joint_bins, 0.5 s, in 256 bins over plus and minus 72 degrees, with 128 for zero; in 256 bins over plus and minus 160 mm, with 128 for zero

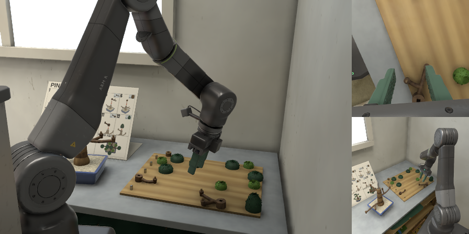R joints 44 39 88 18 59 64, 391 -322 124, 13 24 -96, 89 -46 0, 44. Torso joints 465. Base. Camera -518 -308 555, 95 5 -29, 6 -100 2

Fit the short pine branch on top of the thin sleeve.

139 139 119 121 125 127 101 128 128 128 128
